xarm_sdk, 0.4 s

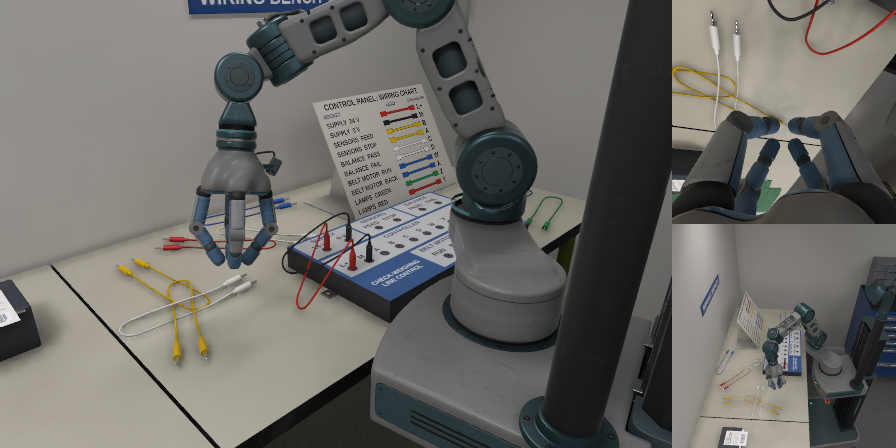R 441 120 954, -11 25 -96, -76 61 24, 23, tips 0 -21 158, 21 0 157, 0 21 157, -21 0 158. Base. Camera -93 601 1317, 53 -75 -41, -82 -58 0
arm.set_servo_cartesian([441.0, 119.6, 953.5, 165.9, 7.0, -130.6])
arm.set_gripper_position(123)
arm.move_thumb(0.0, -21.1, 157.5)
arm.move_index(20.7, 0.0, 157.2)
arm.move_middle(0.0, 21.0, 157.3)
arm.move_ring(-21.3, 0.0, 157.6)
base.move(0.0, 0.0, 0.0)

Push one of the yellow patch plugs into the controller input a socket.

arm.set_servo_cartesian([443.1, 161.6, 937.8, 159.0, 13.0, -102.8])
arm.set_gripper_position(125)
arm.move_thumb(0.0, -21.3, 157.6)
arm.move_index(21.2, 0.0, 157.3)
arm.move_middle(0.0, 21.6, 157.4)
arm.move_ring(-21.5, 0.0, 157.3)
